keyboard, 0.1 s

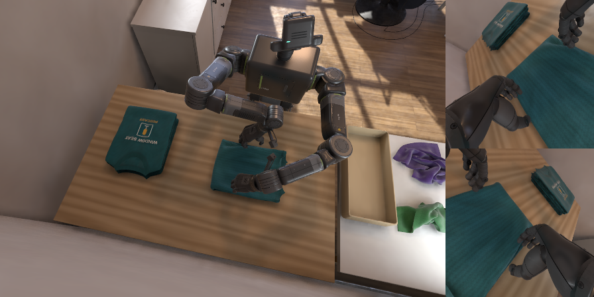R 131 971 447, 22 98 1, -97 22 -5, 52, tips 15 13 124, 21 80 126, 4 80 125, -13 81 122, -28 83 109. L 93 969 249, 17 98 -5, 92 -18 -34, 52, tips 15 -13 124, 21 -80 125, 4 -80 125, -12 -81 122, -28 -82 109. Base. Camera 1070, -1 92 40, 100 1 0

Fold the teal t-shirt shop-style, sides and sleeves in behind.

R> a17 f1 w3 j1 L> a17 f1 w3
